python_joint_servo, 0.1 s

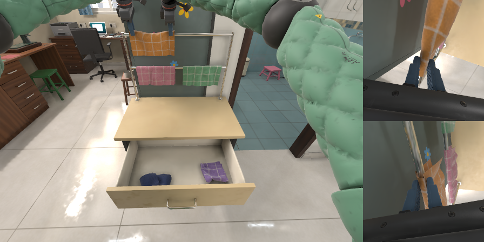R joints 110 7 -95 52 -93 79 -46, 1065 62 1225, 48 2 -88, -88 -3 -48, 14. L joints 112 29 -98 58 94 -83 -59, 1062 265 1225, 36 1 -93, -93 -3 -36, 15. Torso joints 592. Base. Head 0 39. Camera 153 3 1361, 77 0 -64, 0 -100 0
right.servo_j([1.913, 0.118, -1.651, 0.901, -1.627, 1.376, -0.803])
right.gripper.move(0.014)
left.servo_j([1.950, 0.501, -1.715, 1.018, 1.634, -1.451, -1.029])
left.gripper.move(0.015)
torso.move(0.592)
base.move(0.000, 0.000, 0.000)
head.move(0.002, 0.680)

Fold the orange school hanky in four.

right.servo_j([1.913, 0.117, -1.651, 0.900, -1.627, 1.378, -0.803])
right.gripper.move(0.013)
left.servo_j([1.950, 0.502, -1.714, 1.018, 1.634, -1.452, -1.029])
left.gripper.move(0.013)
